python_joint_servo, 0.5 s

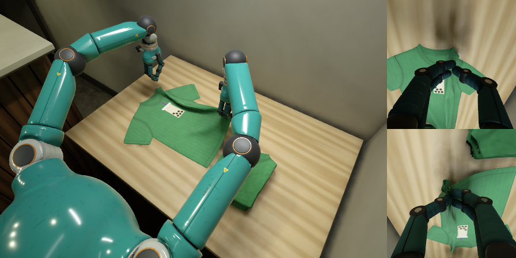R joints 134 37 -76 48 98 -101 -140, 658 -78 905, 0 0 -100, -100 -1 0, 0, tips 0 -6 142, 12 7 145, -12 7 144. L joints 142 62 -107 55 -63 91 19, 660 300 905, 0 1 -100, 100 0 0, 0, tips 0 9 141, 12 0 144, -12 -7 147. Torso joints 295. Base. Camera 92 -351 1578, 49 39 -78, 60 -80 -2
right.servo_j([2.332, 0.649, -1.334, 0.830, 1.715, -1.763, -2.439])
right.gripper.move(0.000)
right.move_thumb(0.000, -0.006, 0.142)
right.move_index(0.012, 0.007, 0.145)
right.move_middle(-0.012, 0.007, 0.144)
left.servo_j([2.479, 1.077, -1.873, 0.965, -1.104, 1.587, 0.337])
left.gripper.move(0.000)
left.move_thumb(0.000, 0.009, 0.141)
left.move_index(0.012, 0.000, 0.144)
left.move_middle(-0.012, -0.007, 0.147)
torso.move(0.295)
base.move(0.000, 0.000, 0.000)

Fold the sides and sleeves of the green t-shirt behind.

right.move_thumb(0.000, 0.014, 0.130)
right.move_index(0.012, -0.010, 0.136)
right.move_middle(-0.012, -0.010, 0.136)
left.servo_j([2.466, 1.061, -1.870, 0.968, -1.104, 1.571, 0.352])
left.gripper.move(0.045)
left.move_thumb(0.000, 0.032, 0.145)
left.move_index(0.012, -0.031, 0.147)
left.move_middle(-0.012, -0.028, 0.147)
